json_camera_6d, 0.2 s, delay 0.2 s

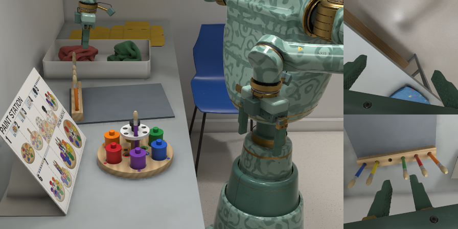R -321 -261 1814, -16 90 40, 25 43 -87, 31. L 207 59 1163, -2 89 45, 54 39 -75, 110. Base. Camera 843, 1 -89 -45
{"right": {"position": [-0.321, -0.261, 1.814], "rotation": [0.955, 0.032, 0.295, 0.253, 0.431, -0.866], "gripper": 0.031}, "left": {"position": [0.207, 0.059, 1.163], "rotation": [0.843, -0.221, 0.490, 0.537, 0.388, -0.749], "gripper": 0.110}, "base": [0.000, 0.000, 0.000]}

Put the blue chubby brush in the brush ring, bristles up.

{"right": {"position": [-0.369, -0.297, 1.897], "rotation": [0.956, 0.072, 0.284, 0.226, 0.433, -0.873], "gripper": 0.031}, "left": {"position": [0.207, 0.059, 1.163], "rotation": [0.843, -0.222, 0.490, 0.537, 0.387, -0.749], "gripper": 0.110}, "base": [0.000, 0.000, 0.000]}
